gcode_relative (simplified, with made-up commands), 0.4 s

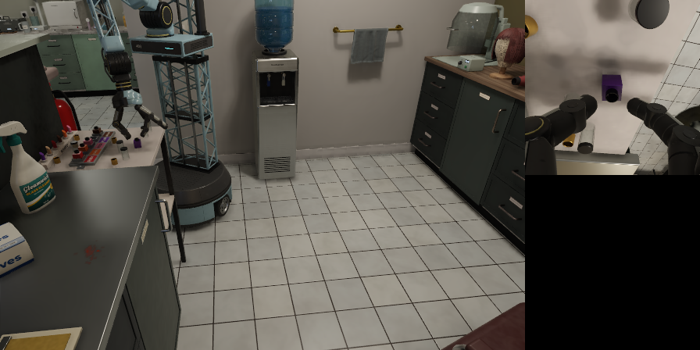R 717 347 923, 13 17 -98, -63 77 5, 35, tips 0 -31 175, 30 122 159, 0 28 178, -30 125 157. Base. Camera 1719 1396 1486, -78 -37 -50, -41 91 -2

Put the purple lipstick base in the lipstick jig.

G91 G1 X-0.4 Y0.1 Z-23.6 A0.0 B0.0 C1.1 S34.9
M100 (thumb) 0.0 1.2 0.1
M100 (index) 0.0 -1.0 0.9
